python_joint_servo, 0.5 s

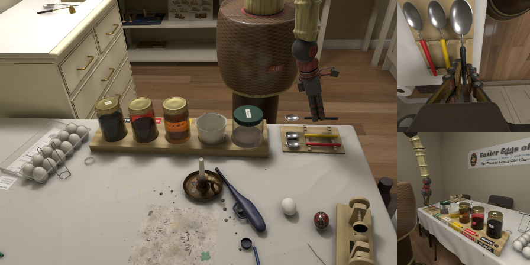R joints 0 8 77 85 77 17 34, 433 79 85, 10 29 -95, -94 33 0, 11. Torso joints 358. Camera 1325 -535 837, -77 14 -63, 22 97 -6
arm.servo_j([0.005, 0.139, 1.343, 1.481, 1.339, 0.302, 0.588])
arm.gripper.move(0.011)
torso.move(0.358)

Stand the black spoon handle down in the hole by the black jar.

arm.servo_j([0.011, 0.136, 1.324, 1.507, 1.319, 0.296, 0.596])
arm.gripper.move(0.000)
